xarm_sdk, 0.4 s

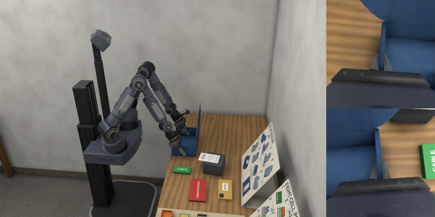R 501 -108 22, 50 0 -87, 0 -100 0, 9. L 501 122 30, 52 2 -86, 0 -100 -2, 9. Base. Camera 711 -1629 1127, -19 87 -45, 98 18 -6
right.set_servo_cartesian([500.9, -107.8, 21.8, -179.8, -29.8, -0.2])
right.set_gripper_position(70)
left.set_servo_cartesian([500.8, 122.2, 29.6, -178.6, -31.2, -1.0])
left.set_gripper_position(71)
base.move(0.0, 0.0, 0.0)

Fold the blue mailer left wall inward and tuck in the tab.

right.set_servo_cartesian([500.3, -108.7, 11.9, -179.9, -29.9, -0.1])
right.set_gripper_position(3)
left.set_servo_cartesian([500.7, 123.4, 33.4, -176.7, -31.1, -2.0])
left.set_gripper_position(4)
base.move(0.0, 0.1, 0.0)
